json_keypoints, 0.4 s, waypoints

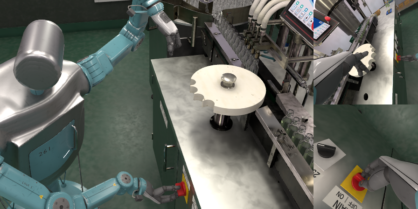R 531 249 597, 69 70 17, 14 10 -98, 6, tips 15 34 125, 24 55 124, 9 55 124. L 325 465 1046, 0 0 -100, -100 0 0, 0, tips 55 -89 87, 16 -67 128, 5 -52 99. Camera 915 -480 1690, -43 65 -63, 83 56 1
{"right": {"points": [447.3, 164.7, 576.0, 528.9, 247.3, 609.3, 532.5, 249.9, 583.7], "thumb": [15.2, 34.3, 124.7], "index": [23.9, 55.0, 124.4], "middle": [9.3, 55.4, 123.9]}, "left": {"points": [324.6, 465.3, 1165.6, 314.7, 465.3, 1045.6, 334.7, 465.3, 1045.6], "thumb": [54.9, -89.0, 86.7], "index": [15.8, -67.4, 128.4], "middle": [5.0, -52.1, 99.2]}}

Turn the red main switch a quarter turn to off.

{"right": {"points": [448.9, 164.7, 575.9, 530.9, 247.2, 606.7, 533.9, 249.2, 587.0], "thumb": [16.2, 73.3, 104.7], "index": [19.4, 36.2, 115.3], "middle": [4.5, 40.1, 115.6]}, "left": {"points": [324.6, 465.4, 1165.5, 314.7, 465.4, 1045.5, 334.7, 465.4, 1045.5], "thumb": [25.7, -46.0, 80.8], "index": [14.7, -50.1, 125.0], "middle": [6.3, -43.2, 74.6]}}
